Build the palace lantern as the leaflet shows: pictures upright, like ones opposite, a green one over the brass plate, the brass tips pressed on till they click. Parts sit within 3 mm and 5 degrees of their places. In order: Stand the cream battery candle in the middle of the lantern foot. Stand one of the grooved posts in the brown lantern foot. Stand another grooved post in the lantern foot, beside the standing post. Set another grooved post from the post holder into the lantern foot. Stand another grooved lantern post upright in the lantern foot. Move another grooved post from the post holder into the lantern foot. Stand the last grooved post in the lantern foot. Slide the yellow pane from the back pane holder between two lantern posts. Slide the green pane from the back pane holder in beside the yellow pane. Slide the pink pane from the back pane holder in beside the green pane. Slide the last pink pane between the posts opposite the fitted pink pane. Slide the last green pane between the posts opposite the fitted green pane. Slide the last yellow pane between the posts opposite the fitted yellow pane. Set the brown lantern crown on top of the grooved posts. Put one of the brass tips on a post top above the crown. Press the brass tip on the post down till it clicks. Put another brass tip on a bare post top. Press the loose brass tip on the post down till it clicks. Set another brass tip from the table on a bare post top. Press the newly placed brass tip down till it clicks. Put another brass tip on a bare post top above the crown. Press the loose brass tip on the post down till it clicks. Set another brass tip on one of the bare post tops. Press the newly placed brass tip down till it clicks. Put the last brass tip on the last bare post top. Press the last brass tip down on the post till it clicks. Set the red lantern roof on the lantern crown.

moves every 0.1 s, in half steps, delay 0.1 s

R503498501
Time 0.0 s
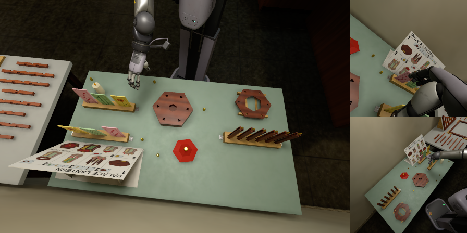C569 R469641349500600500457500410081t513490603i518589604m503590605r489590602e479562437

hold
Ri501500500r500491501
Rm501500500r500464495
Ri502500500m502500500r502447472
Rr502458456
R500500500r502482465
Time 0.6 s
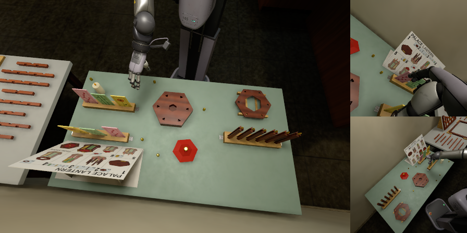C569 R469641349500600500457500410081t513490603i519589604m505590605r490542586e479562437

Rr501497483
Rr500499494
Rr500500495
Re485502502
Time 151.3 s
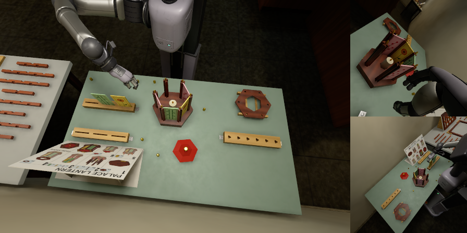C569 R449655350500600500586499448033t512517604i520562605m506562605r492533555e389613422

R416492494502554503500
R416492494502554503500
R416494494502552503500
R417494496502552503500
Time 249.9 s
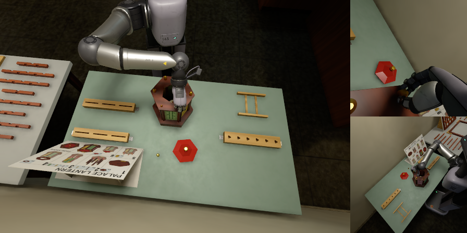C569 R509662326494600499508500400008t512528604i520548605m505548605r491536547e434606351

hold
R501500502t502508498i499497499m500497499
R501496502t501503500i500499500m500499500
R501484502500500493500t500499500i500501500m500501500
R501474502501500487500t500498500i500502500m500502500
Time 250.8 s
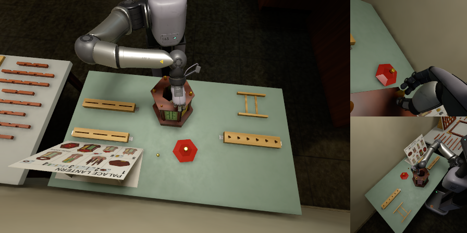C569 R509658326500600500508500400015t512524605i521552605m505552606r491536547e432606352

Rt500501500i499501500r500499504
Rr500499504
Ri499501500r500499505
Rt501506500i500496501m500494500r500499505
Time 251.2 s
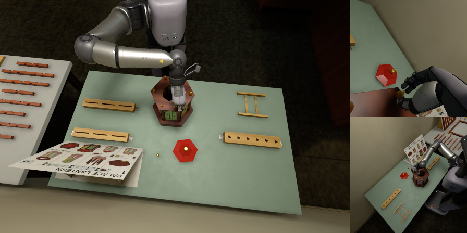C569 R509658326500600500508500400016t512525605i520553605m505554606r491535551e432606352

R501500502
Rt500506500i500495500m500494500
Rt500506500i500493500m500494500
R501502502t500504500i500493500m500498500
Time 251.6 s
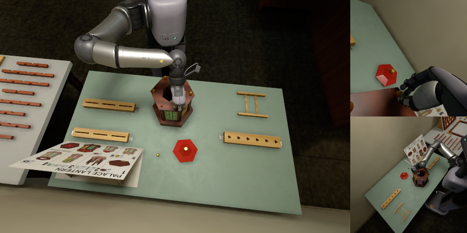C569 R509658326500600500508500400006t513530605i520548606m505548606r491534555e431606352

R501508502t500503499i500497499m500498499
R501516502t501509497i499497498m499495497r500500499
R501524502r500500498e500516496
R499530503t501511497i499496499m500493498e500518496
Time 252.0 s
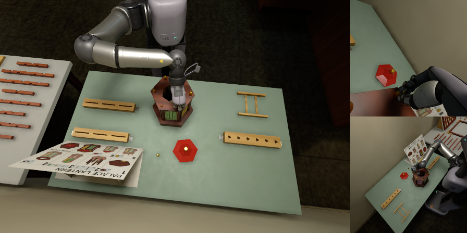C569 R509659326500600499508499400002t513531605i520544605m505547605r491534555e431606352

R499538503t501510497r500500498e501522494
R501542502
R501542502
R501540502
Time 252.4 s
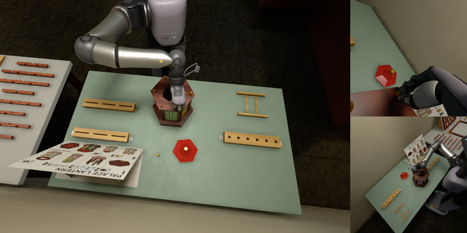C569 R509659326501600498508498400002t513531605i520544606m506547605r491534553e431607352

R501530502
R501520502
R501518502
hold
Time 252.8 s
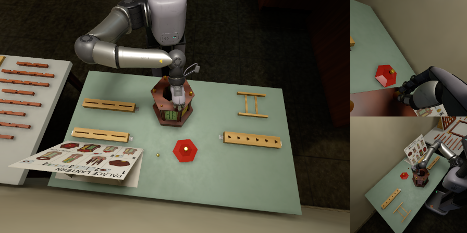C569 R509659326501600498508498400002t513531605i520544606m506547606r491534553e431607352

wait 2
R501508502m499494498
R501496502t500503499i500504500m500501499r500500501
R500478500503498501500t500490500i501514501m500511500r500500502
R500464496500496500500t500482500i500517500m500517500r500500503
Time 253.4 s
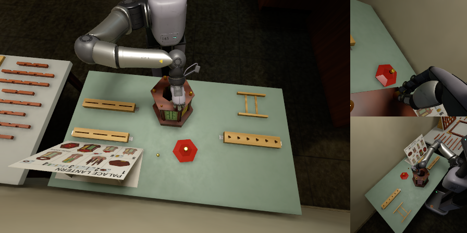C569 R509659326500600500508500400007t513530605i520549606m505550605r491534554e431606352

R487458475500490500500t500482500i499517500m500516500e479492511
R473472453500484500500t500489499i499510499e462506515
R458512430500478500500m500503499
R450550413500476500500t500499500
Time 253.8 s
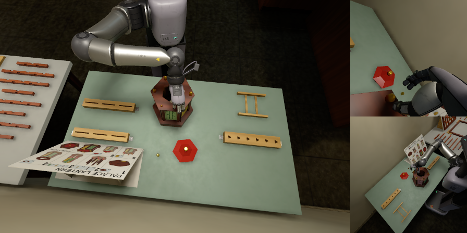C569 R507654322500600500514500401039t513513605i520564606m506566605r491534556e427606354

R445578407500474500500i500501500
R444592405498474501500
R444596405498474501500
R443596406497474499500e482550505
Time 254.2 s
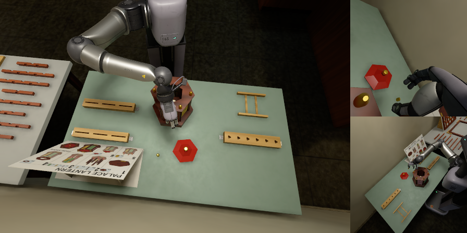C569 R497667305500600500529501404040t513513605i520565605m505565605r491534556e420613356

R443594406497474499500e488552500
R443596406499474498500e497554495
R444596408500474500500
R447602413498476501500
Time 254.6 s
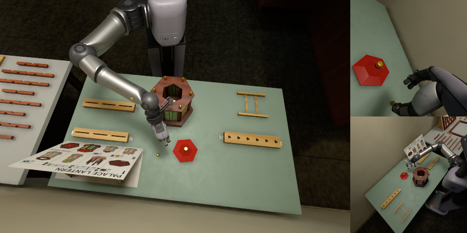C569 R488682290500600501542501409040t513513605i520565605m505565605r491534556e420621356

R457604425498476501500
R468606442497478499500
R480592465497482499500
R489572483497486499500
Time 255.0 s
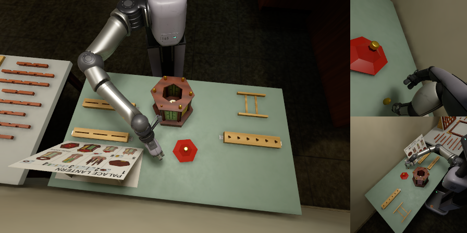C569 R482697281500600501552501415040t513513605i520565605m505565605r491534556e425629353

R497542495e511530498
hold
R501506502
R501500502
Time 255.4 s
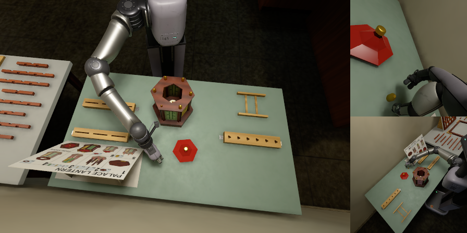C569 R481704279500600500556500417040t513513605i520565605m505565605r491534556e426632353

hold
hold
R502508503t500506500i500495500m500496501
R502520503
R502534503i500495500m500495500
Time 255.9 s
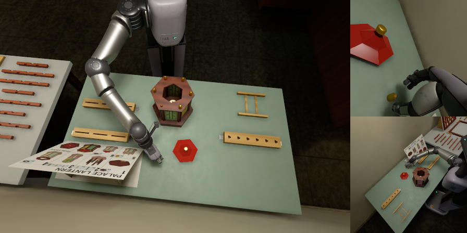C569 R481706279500600500556500417032t513518605i520561605m505562606r491534556e426633353

R502540503t500505500i500494500m500494500
R501540502t500505500i500495500m500494500
R501532502t500505500i500494500m500494500
R501522502t500505500i500494500m500494500
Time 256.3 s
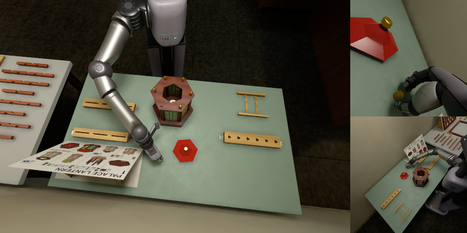C569 R481712279500600500556500417019t513523605i520555606m505555606r491534556e428636353

Rt500505500i500494500m500494500
Rt500506500i500494500m500494500
Rt500506500i500494500m500494500
Rt500502499i500498499m500498499
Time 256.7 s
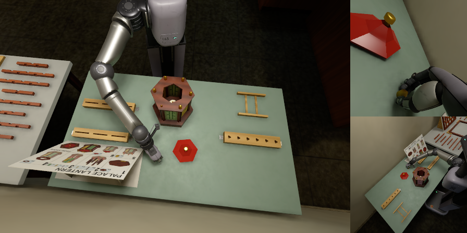C569 R481713279500600500556500417011t513526605i520550606m506550606r491534556e429637353

Rt501508497i499497498m500497498r500500499
Rt501514495i499495498m499495497r500500497
Rt501517495i499493498m499493497
Rt501515495
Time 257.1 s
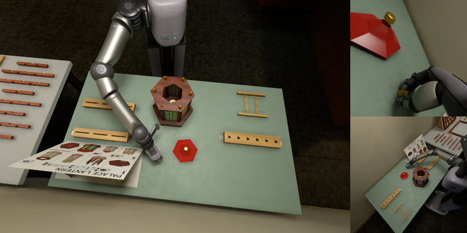C569 R481713279500600500556500417008t513529604i520550606m505549605r491534553e429637353

R503496501i498491497m500493497r500500498
R503482501r500500498
R501464502r500500498
R500438504e479470501
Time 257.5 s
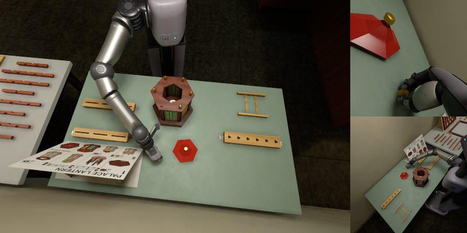C569 R482712279500600500556500417008t513529604i520549606m505549605r491534551e428636353

R504414510r500500498e468460509
R506388520501496502500e461450510
R506370532500492500500e451438519
R508364550500482500500r500501498e445438525
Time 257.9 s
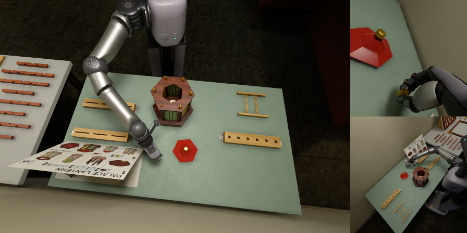C569 R482697281500600500557500418008t513529604i520549606m505549605r491534549e423628354

R509366566500474500500e440446533
R513376584500468500500
R516384599499466498500
R517398612499464498500r500501499
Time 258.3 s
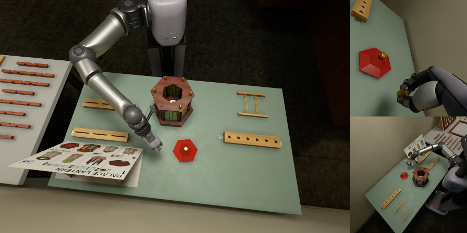C569 R483677292500600499569499427008t513529604i520549606m505549605r491535548e414620360

R518408621499464498500
R519416627500464500500
R519420630500464500500
R519426627500464500500e460486545
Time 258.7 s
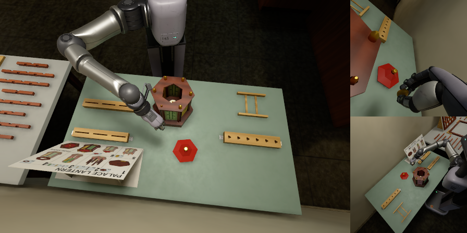C569 R486661314501600498583498444008t513529604i520549606m505549605r491536547e405615367

R517436620502466499500e465496539
R515466590502474499500e477504527
R510498557502482499500e485506517
R507514529
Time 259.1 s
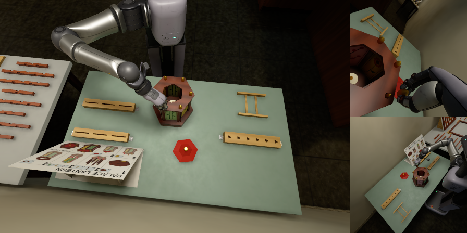C569 R488656327502600498589498455008t513529604i520549606m505549605r491536547e401615372

hold
hold
R501500502500498500500
hold
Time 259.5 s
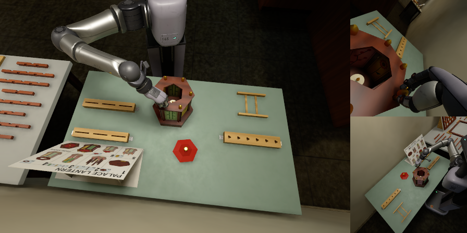C569 R488657328502600499590498457008t513529604i520549606m505549605r491536547e401615373

hold
R503500501
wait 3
R503500501
hold
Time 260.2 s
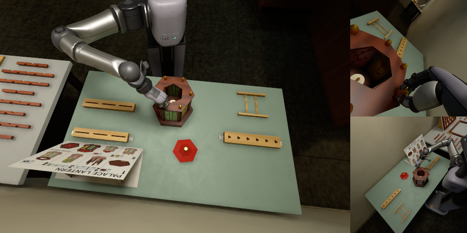C569 R488658328502600499590498457008t513529604i520549606m505549605r491536547e401615373

hold
R500506500496500498500t502513496i498491497
R498512501492500495500
R498522501
R498526501495500496500
R501522502
